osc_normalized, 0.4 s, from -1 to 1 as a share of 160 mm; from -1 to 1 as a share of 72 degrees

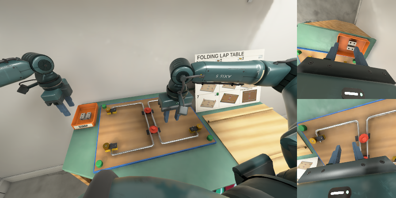R 360 -213 106, -1 0 -100, 9 100 0, 36. L 554 191 108, 0 -1 -100, 99 -13 0, 49. Base. Head -19 41. Camera 109 -27 471, 71 -24 -66, -32 -95 0

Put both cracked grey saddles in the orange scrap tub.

[0.000, 0.000, 0.000, 0.000, 0.000, 0.000, 0.35, -0.041, 0.049, 0.051, 0.000, 0.000, 0.000, 0.12, 0.000, 0.000, 0.000, 0.000, 0.000]
